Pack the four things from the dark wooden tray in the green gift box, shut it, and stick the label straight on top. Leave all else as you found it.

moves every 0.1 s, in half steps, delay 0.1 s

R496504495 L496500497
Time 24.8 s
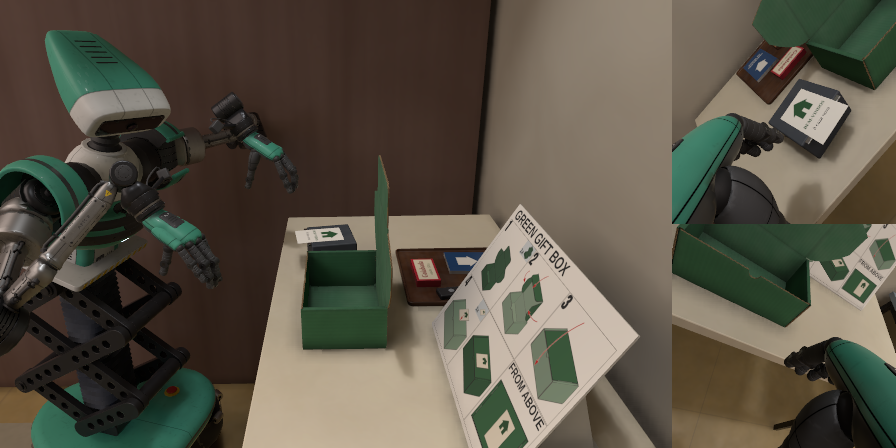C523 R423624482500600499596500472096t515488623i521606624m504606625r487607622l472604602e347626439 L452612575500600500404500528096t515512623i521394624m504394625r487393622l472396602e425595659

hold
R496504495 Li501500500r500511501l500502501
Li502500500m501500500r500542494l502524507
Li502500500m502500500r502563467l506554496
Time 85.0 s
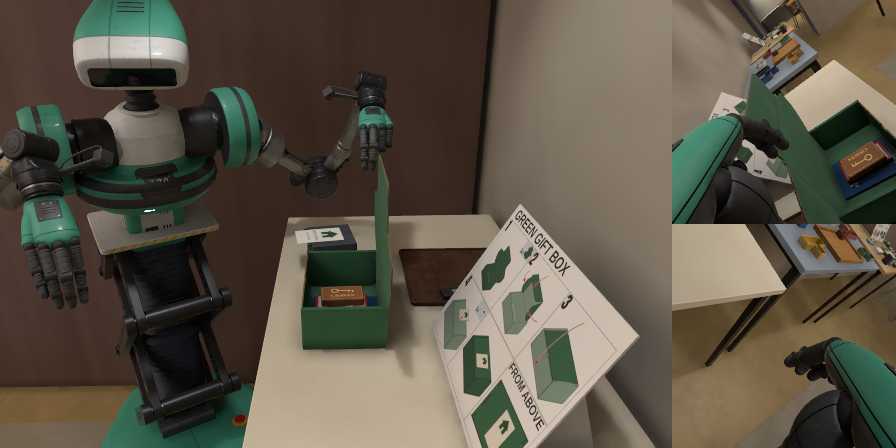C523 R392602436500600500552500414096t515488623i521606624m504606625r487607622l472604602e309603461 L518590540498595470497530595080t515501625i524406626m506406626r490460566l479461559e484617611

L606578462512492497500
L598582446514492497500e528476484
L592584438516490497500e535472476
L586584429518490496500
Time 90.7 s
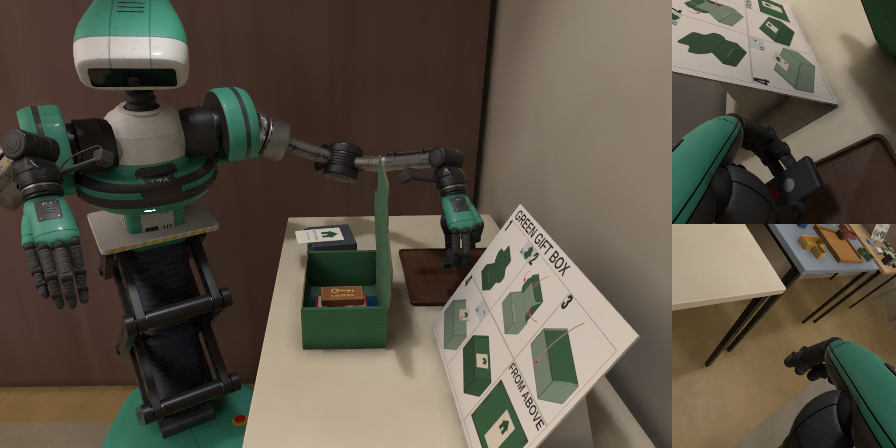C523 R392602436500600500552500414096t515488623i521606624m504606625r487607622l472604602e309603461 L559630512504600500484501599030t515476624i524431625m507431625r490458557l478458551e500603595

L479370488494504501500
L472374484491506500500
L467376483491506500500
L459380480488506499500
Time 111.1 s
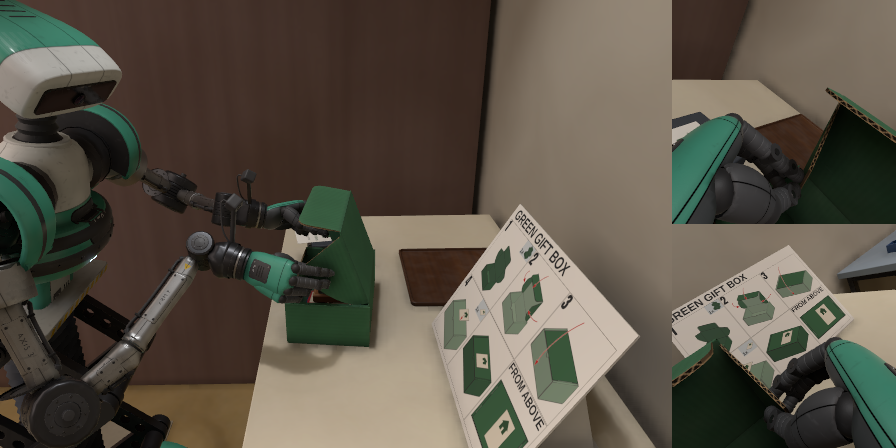C523 R489620466580541544552488416002t520539623i525558626m506554625r490542557l478541551e389640404 L488622520580541457449511415000t515457623i525451625m506450624r490457556l478458551e384619587

L491522504t500497499i499504498m500501500r500501502l500500502
Rt495509497m500494498 L496506502t501496499i499502499r500501503l500501502
R497514504 Lt501494498i499502499m500502500
Ri497491496m499495498 Lt501492498i499500500m500503499
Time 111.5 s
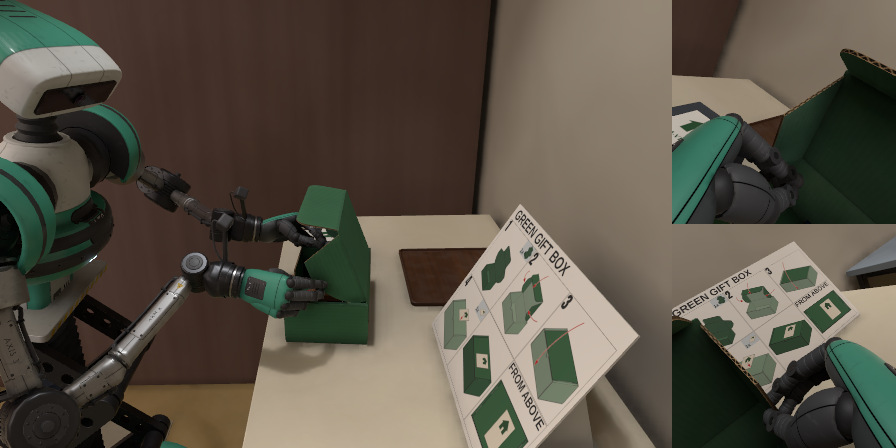C523 R487625466580537547555485418001t520538624i524555626m507552625r490543556l478542551e385640400 L486627521580538454446515418000t515458623i524452625m506450624r490458558l478459552e379618588

R497512504t497505499i499496499m500498499 Lt501496499i500498500m500498500
R497510504t501500500i501500500m501500500 L499502503t500511501i501486502m500484502r500501503l500500502
Rt500499500i501501500m500501500 Lt500526501i501471501m501473502r500502504l501501506
Rt500498500i500501500m500502500 L498500501t500530501i500471500m500472501r500501503l500501505
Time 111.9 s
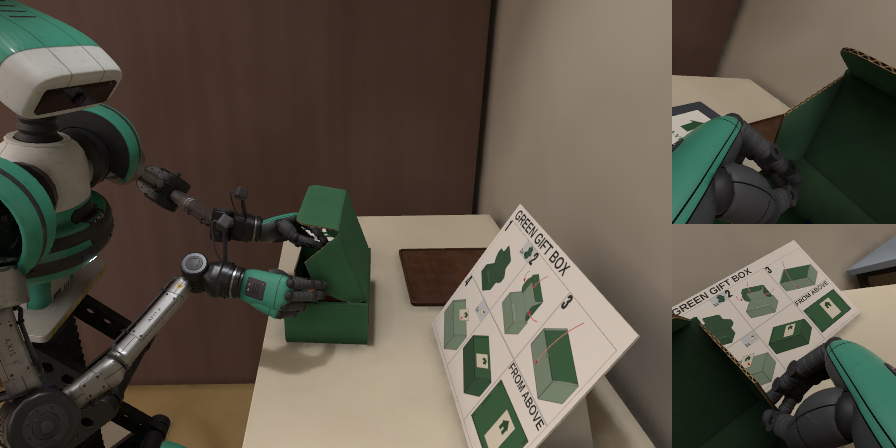C523 R487626466580538547556485418003t520536625i525556626m507553626r490543556l478542551e384640400 L486628521580538454445515418005t515463624i524444627m506441625r490459560l478460554e379618588

R499504503t499498500i499501500m500503500 L498500501i499483499m500482499r500500502l500500503
Rt500496500i499503500m500504500 Li499491499r500500502l500500503
R487492491t498491500i500510499m500512500r500499502l500499503e509494491 L489492510i500496499l500500502
R473480476t497486500i499515499m499516500r500498506e499490476 L474480524r500500502
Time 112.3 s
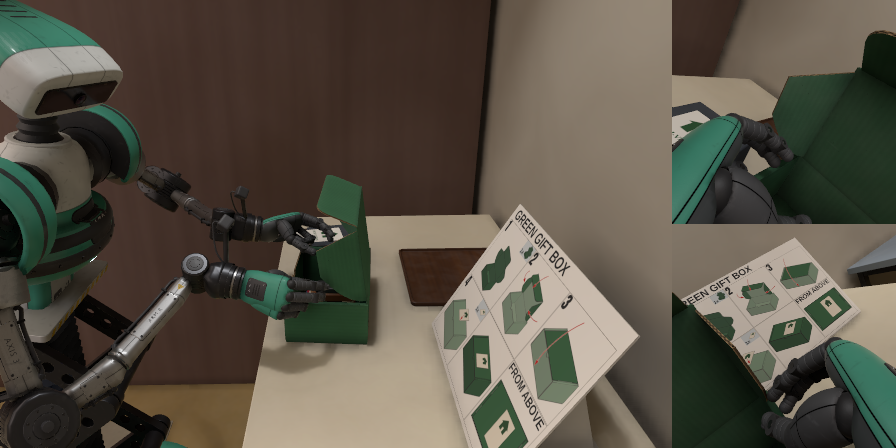C523 R487626467579538548556485418010t520533624i524560626m507556625r490543556l478542551e384640400 L486627521580538454446515418055t515488625i523419626m506418625r490460564l479460559e379618589

R464470462498498501500t496483500i500520497m499518500r500499504l501498506e493488463 L466472539503504501500r500500502
R465462455495496503500t497482500i499522497m500518500r500497504e494482456 L465468546504510505500l500501500
R491442453485490510500t498486500i499513499m500514500r500498504l500500503e528472457 L480468554514522511500
R528414457474482519500t499493500i499504501l500500502e577454467 L499466558526536516500
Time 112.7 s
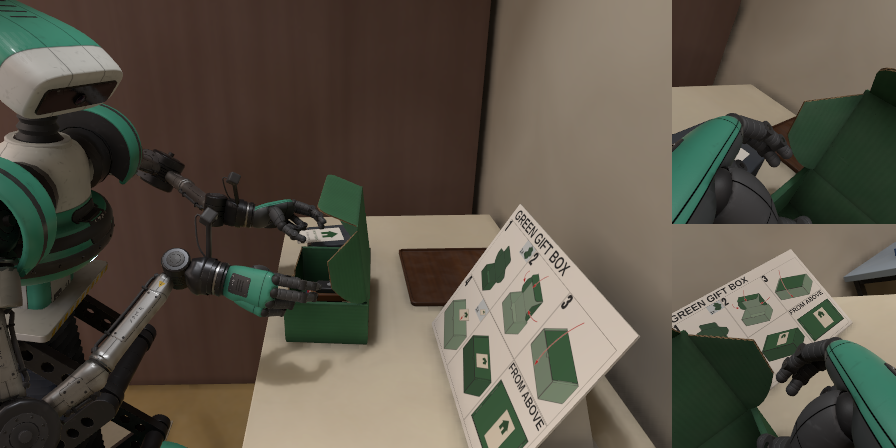C523 R481619459577541548558484420054t516513625i524585623m506579625r490540562l479539557e382638392 L480621529577541451441516421056t515489624i524418625m506418625r490460566l478461560e375607597

R556392477463474525500i500498502e624438489 L525474557536546520500
R563380501457470525500i500497501r500500502e647420515 L549482550541550520500
R549388532454470525500l500500501e647414542 L564494536538548515500
R530406557455470522500r500501501e630412561 L570504521533546508500
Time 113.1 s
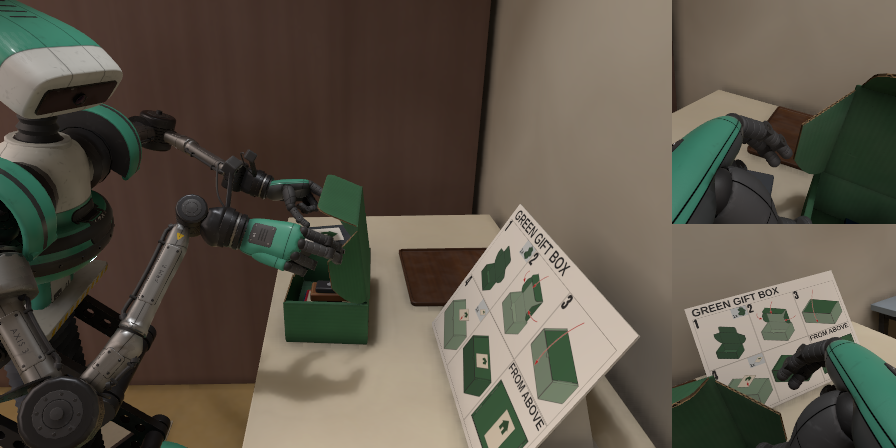C523 R491598456560565547574477437061t515509625i523585625m506585625r490539565l478539559e402626388 L486618538553564444417523448056t515489624i524418625m506418625r490460566l478461560e371582605

R513426578457472521500r500501501e607412575 L572516507531544505500
R500448596458476518500e588416586 L573524495532546502500
R489464610458478514500e570420595 L575534486534548501500
R480482623460478513500e558420592 L571546477535550499500
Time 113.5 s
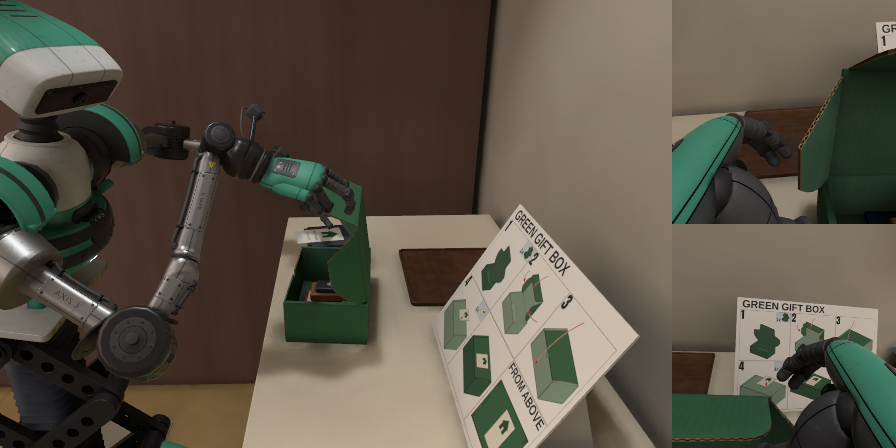C523 R493585472540585534588474461061t515509625i523584625m506585625r490540566l478539560e425608402 L501622540532578446405527482056t515489624i524418625m506418625r490460566l478461560e381588602

R476492629461480512500e549400583 L563552469534554497500
R473506633461482512500e539384576 L546560462533556495500
R473512633461482510500e524376586 L527564456531558491500
R479518612466486508500e509394582 L506560457526550490500
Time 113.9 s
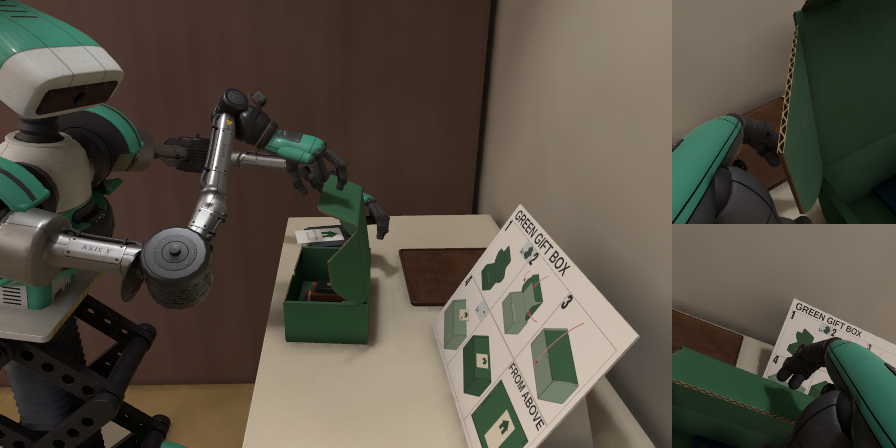C523 R488584498529595512595474481061t515509625i523584625m506585625r490540566l478539560e436588420 L513633535515588456407528525056t515489624i524418625m506418625r490460566l478461560e399595593

R486518587474488506500e496420571 L491550462518536491500
R493516550485492505500e494456543 L488534475511520495500
L491514486
R498504501
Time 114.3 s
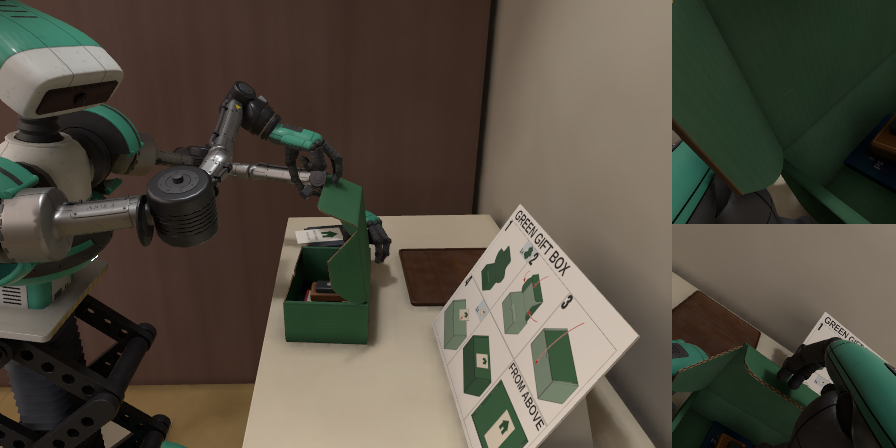C523 R486587513524597497597476493061t515509625i523584625m506585625r490540566l478539560e436570434 L512642529510592463417529548056t515489624i524418625m506418625r490460566l478461560e405600586

R497502499
R498502501502500499500
hold
R497496493504502498500t500503500i500496500m500496500 L496496502498496501500t500496500i500504500m500504500
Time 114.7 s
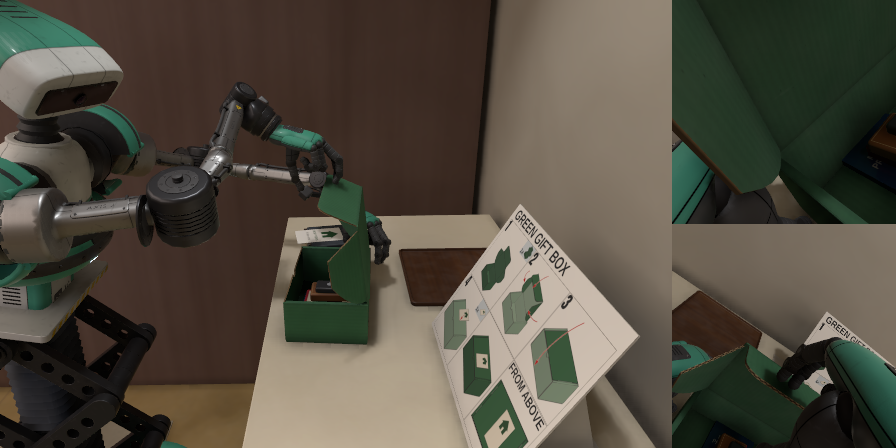C523 R486587513524597498597476493061t515509625i523584625m506585625r490540566l478539560e436570434 L512642529510592463417529548056t515489624i524418625m506418625r490460566l478461560e405600586

R491482469514508497500t500509500i500490500m500490500e505498464 L500486509489484501500t500490500i500510500m500509500
R489468436527516496500t500511500i500488500m500488500e506486426 L501472520479472497500t500488500i500512500m500512500
R487466400539524490500t500511500i500489500m500489500e504496389 L497456530470460492500t500498500i500501500m500501500
R486476376545528487500t500505500i500496500m500495500e496524368 L492450537465454488500t501489498i499505499m500505499r500500498l501499498
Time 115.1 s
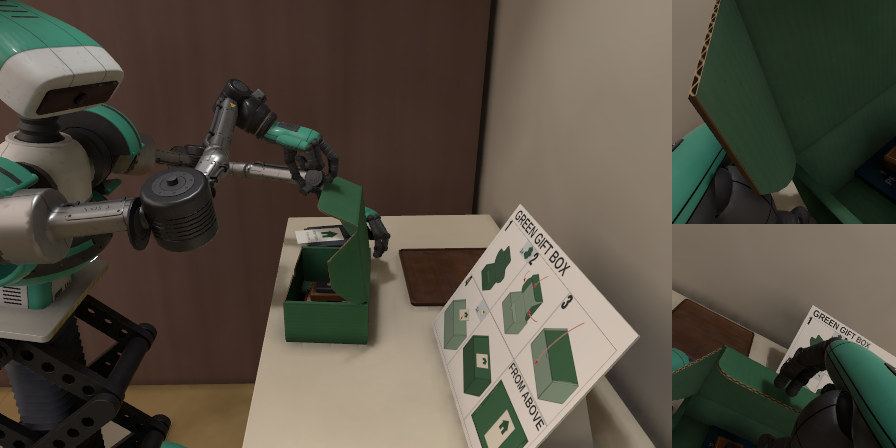C523 R485582503529595512594474479038t515519625i523572625m506572625r490540566l478539560e437568420 L513636532519587454411535529037t515479625i524428625m506427625r490460566l478461560e400599590

R489492376543528488500t500503500i500497500m500497500e486546376 L484456541468454489500t500499500i500503500m500503500r499500500l501500500
R491502389539526488500t500500499i501500500e478550391 L476464538471460490500t500497500e459496522
R493514399539524488500t501509498i500496499m500495498r500500499l501500499e468552398 L468468535472462493500t500491498i500505499m500504499r500500499l500500499e457522512
R494530401541524489500t500502500i500501500m500499500r499500500l501500500e456560397 L458472534473460500500t499500500i500501500m500501500r500500501l500500501e451544504
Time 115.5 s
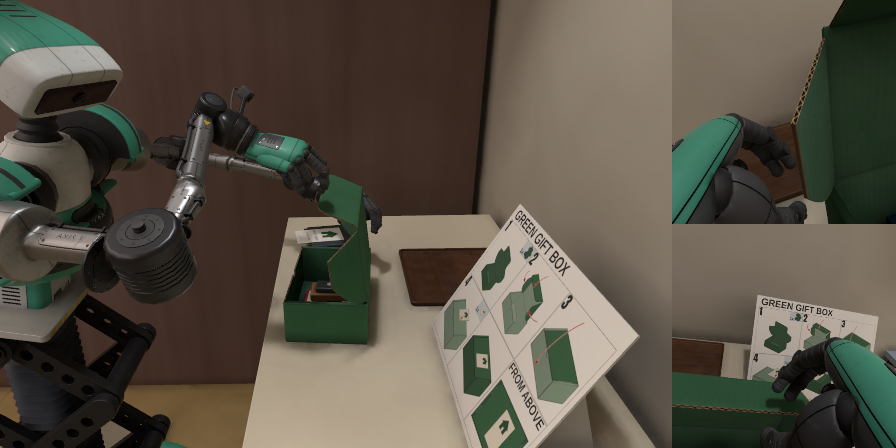C523 R484581480542585532585475454030t515524624i524569625m506568625r490540566l478539559e432577396 L510628540540574446410543494028t515474624i524432625m506431625r490460565l479461559e388597597

R498538401544524490500t500508499i499497500m500497499r500500499l500500499e444562398 L452468534473458504500t500502500i500499500r500500501e450548498
R503558401548522488500t499498501i500501501m500502501r500500501l500500501 L443460530469456510500t500505501r500500501l500500501e450548493
R508584403551520486500 L434450523464452517500
R512590423547516486500 L432436506459454522500
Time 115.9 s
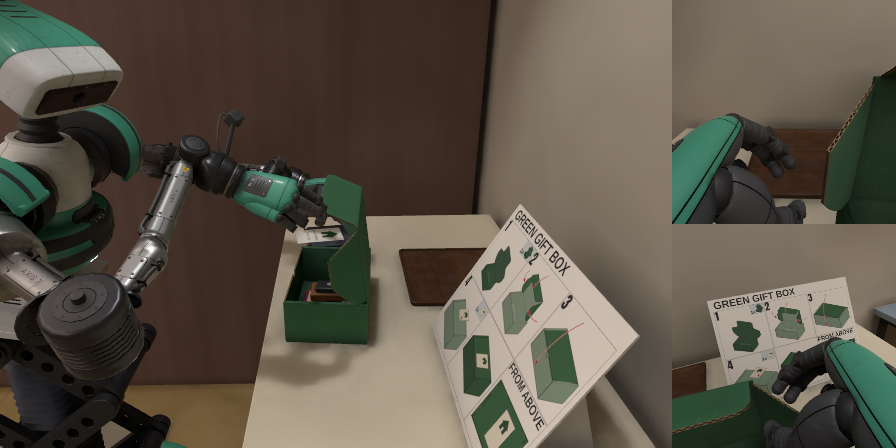C523 R486592460556567550574487435028t515526624i523569625m506568625r490540566l479539560e417590374 L500619546552566445415532459030t515476624i524431625m506431625r490460566l479461560e375603599

R510578448537512489500 L438424486455458522500
R506550475522506491500r500500499 L453434476457464516500
R503524492 L472456474462470509500
R500506500502502499500 L487476482477482502500
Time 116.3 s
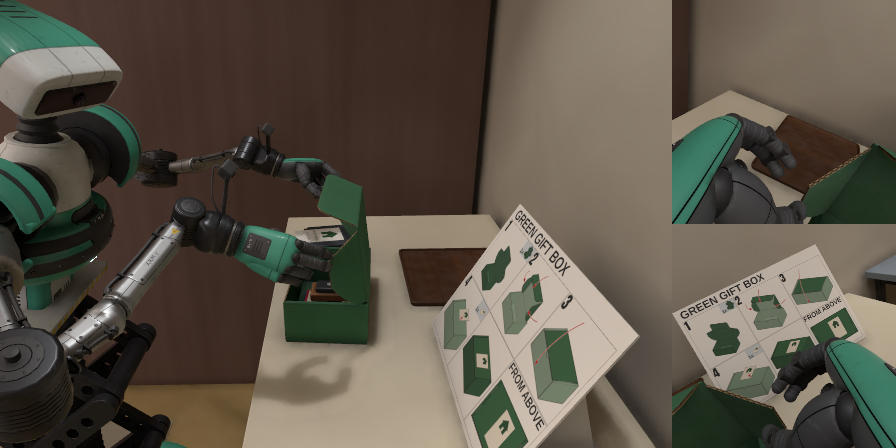C523 R488602453563553557570494429029t515525625i523569626m506569625r490540566l479539560e407596367 L492606542559557443426510434030t515476624i524431625m506431625r490460566l479461560e373607598

L493492490489492501500
hold
hold
hold
hold
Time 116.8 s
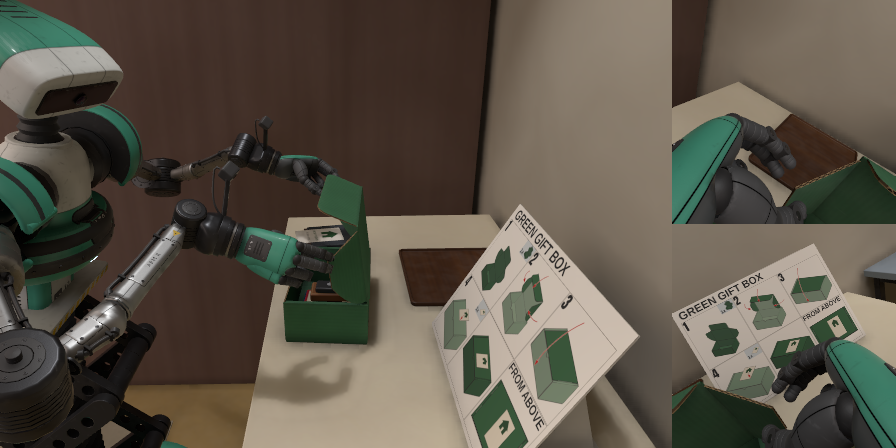C523 R488602453563553557570494428029t515525625i523569626m506569625r490540566l479539560e406596367 L491603540562553442430504429030t515476624i524431625m506431625r490460566l479461560e375611594

hold
L495502504
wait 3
R505508506t500505500i500495500m500496500 L504508494t500496500i500503500m500503500
R513514514t500506500i500494500m500495500 L512514488500502500500t500495500i500504500m500504500
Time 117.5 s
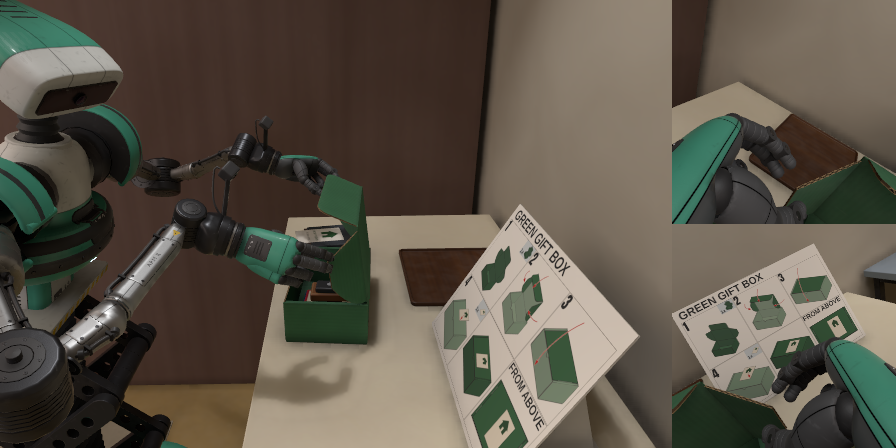C523 R488602453563553557570494428029t515525625i523569626m506569625r490540566l479539560e407596367 L491603540562553442430504429030t515476624i524431625m506431625r490460566l479461560e375611594

R519520517500498500500t500506500i500494500m500495500 L519520484i500504500m500505500
R519520517t500505500i500494500m500495500e519508522 L521520483500502500500t500496500i500504500m500505500
R517518516t500505500i500494500m500495500 L519520484500502500500t500497500i500504500m500505500
R514514515t500505500i500494500m500495500 L514516487t500497500i500504500m500505500
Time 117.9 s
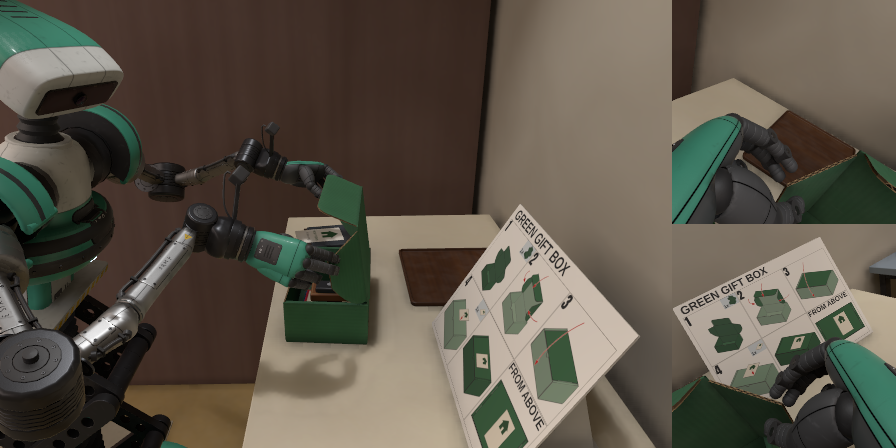C523 R492605457562553557570495429016t515531625i524562626m506563625r490540566l479539560e409598370 L495607537561553441429504430020t515471624i524435625m506437625r490460566l479461560e379614592

R507510510t500505500i500493500m500495500 L507510492t500497500i500504500m500505500
Rt500505500i500499500m500495500 Lt500497500i500504500m500505500
Rt500505500m500495500 Lt500496500i500504500m500505500
Rt500505500i500502499m500494500 Lt500496500i500505500m500505500
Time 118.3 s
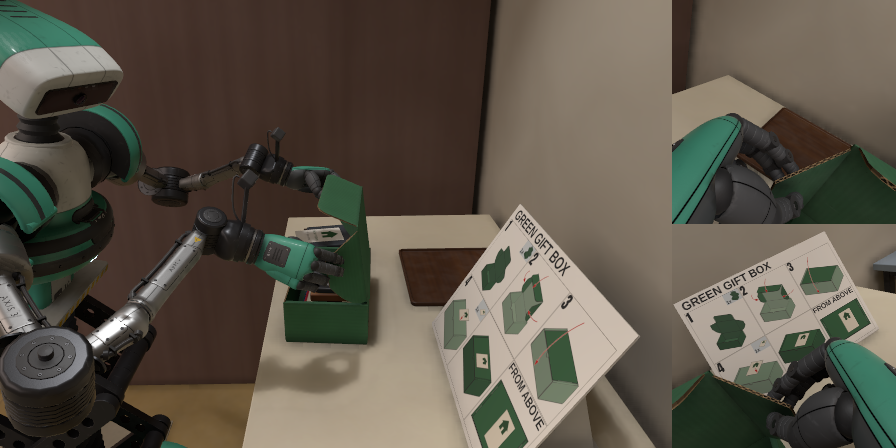C523 R495607458562553557570494429004t515537625i524556626m506556626r490540566l479539560e411599372 L498609535560553441428504431010t515467624i524440625m506443625r490460566l479461560e381616589

Rt500503499i500496499m500499499 Lt500496500i500505500m500505500
R496502502t501507497i499493498m500497497r500500498l500500498 L496502500t499496500i500505500m500504500
R493502512500510500500t501512495i499492498m499495496r500500497 L491504491500494500500t499496500i500505500m500501499
R485502523501522502500t501512495m499494497r500500497l501500497 L486504480499488503500t500497499i499501499m500502498
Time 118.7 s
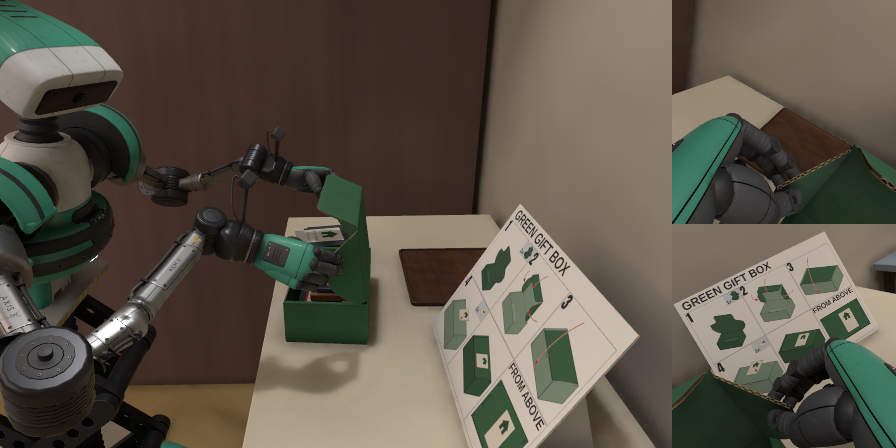C523 R495607459563553557570494429000t515540624i524555625m507554625r490540565l478539559e412600373 L498609535561553441429505430001t515463625i524446626m507448626r490460566l479461560e382617589

R481502534504532503500i499493498r500500497 L483504475499486503500t501492497i499503498m499504498r500500498l500500498
R481502538504534503500r500500497l501501498e552520584 L486504471499484503500t501487495i498505497m499506497r500500497l501500497e535522467
R485500543501530502500r500500497l501500498 L488502470499484503500i499507498r500500497
R490500543501522502500m500496498r500500497l500500498 L490502469498486501500t500489496r500500497l501499497
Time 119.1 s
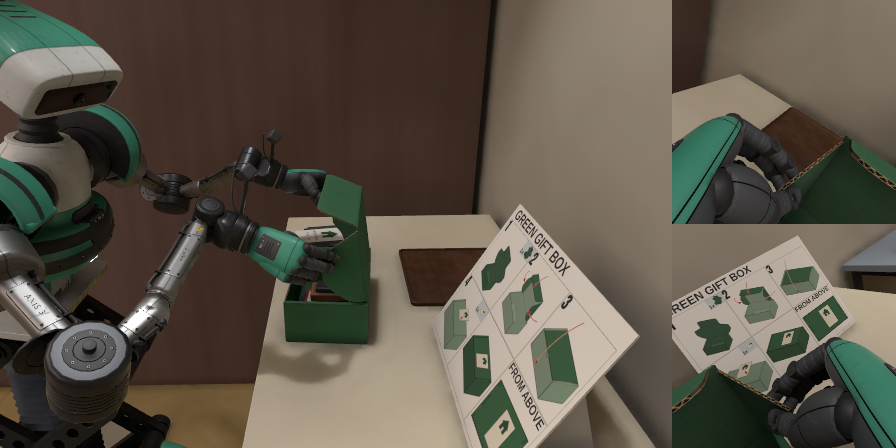C523 R492608464572554544553497415000t515540624i525555626m506553624r490540561l479540556e421604388 L496609530566554448437503423000t516462624i524445625m506448625r490460564l479461558e386621584

R494500543501516502500 L491502467498490501500i498508497r500500497
R495500540500512500500m500498499r500501497l500500498 L493502468500492500500i498508497r500500497l500500498
R496500529i497490496l500501498 L495504476500496500500r500500497l500500498
R497500517 L495504485
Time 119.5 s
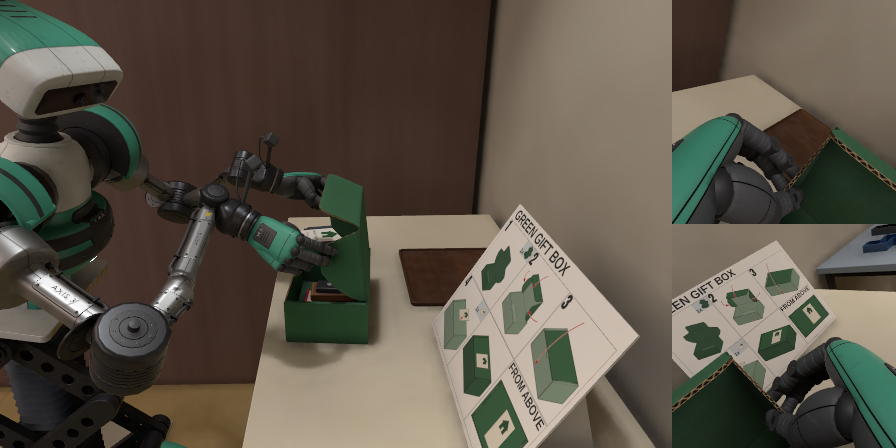C523 R491608470577554535543498410002t518538624i525558627m506553625r490540559l479540554e425605397 L495609526570554454443503418003t518463624i524442626m506447625r490460561l479460555e389624579

Rt496514495r499501499l500501498 Lt497488496m500507497r500499497l500499498
hold
hold
R486512513500494496500t496513495m500497499r500502499l500501499 L483514488498504496500t496489496m499507497r500499499l500499498
